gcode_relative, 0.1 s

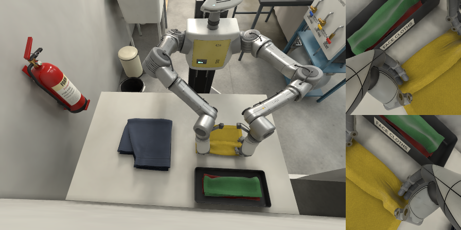R 678 -46 44, -47 0 -88, 88 8 -47, 29, tips 15 28 134, 25 73 135, 6 73 135, -11 73 131. L 679 147 45, -47 0 -88, -88 13 46, 28, tips 15 -29 134, 25 -72 135, 6 -73 135, -12 -73 131. Base. Camera 984 -165 919, -48 -6 -87, -5 100 -4

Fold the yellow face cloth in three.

T1 G91 G1 X-0.4 Y-0.1 Z3.1 A0.1 B-0.4 C0.0 S28.7
T2 G91 G1 X-0.7 Y0.0 Z2.9 A0.0 B0.0 C0.0 S28.5
